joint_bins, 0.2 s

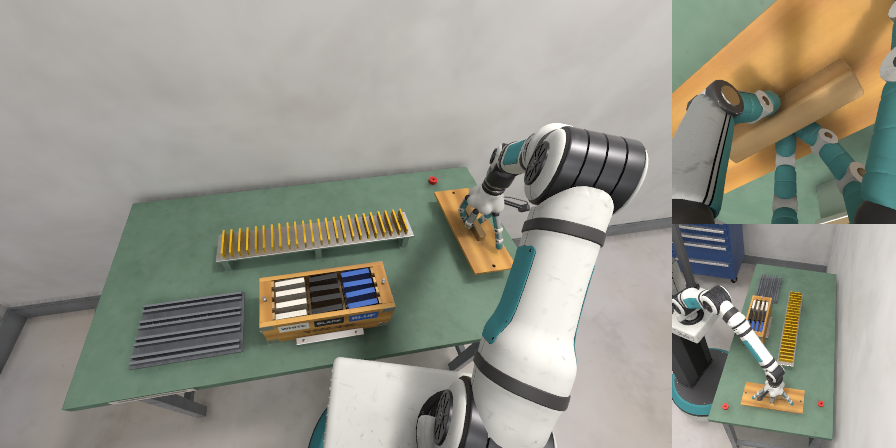R joints 16 47 84 0 49 -121, 655 -168 81, 0 0 -100, -27 96 0, 18, tips 0 -19 146, 102 -33 138, 8 14 146, -8 14 146, -101 -33 139. Torso joints 667. Base. Camera 19 194 826, 61 7 -79, 12 -99 0

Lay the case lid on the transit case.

128 113 128 128 143 128 5 128 128 127 125 129 130 128 128 128 127 127 128 128 128 128 128 128 128 128
